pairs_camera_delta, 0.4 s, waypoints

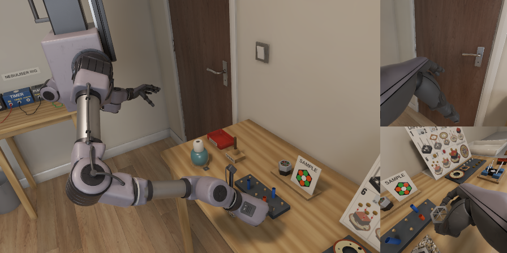R 220 257 869, 33 31 89, 84 33 -43, 25, tips 14 18 124, 23 71 126, 5 45 63, -12 42 56, -28 39 51. L -195 -166 1515, 82 45 36, -18 80 -58, 96, tips 15 12 123, 26 -105 124, 5 -106 125, -16 -106 122, -40 -102 103. Base. Camera 753, -10 -86 -50

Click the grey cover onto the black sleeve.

R: position x=-20 y=-22 z=+18 rotation rx=-0.5 ry=-13.4 rz=-9.7 grip=-15 thumb thumb_x=+4 thumb_y=+18 thumb_z=-3 index index_x=-1 index_y=-17 index_z=-4 middle middle_x=+0 middle_y=+0 middle_z=+0 ring ring_x=+0 ring_y=+1 ring_z=+0 little little_x=+0 little_y=+1 little_z=+0 | L: position x=+0 y=+0 z=+0 | base forward=+0 left=+0 turn_left=+0.0
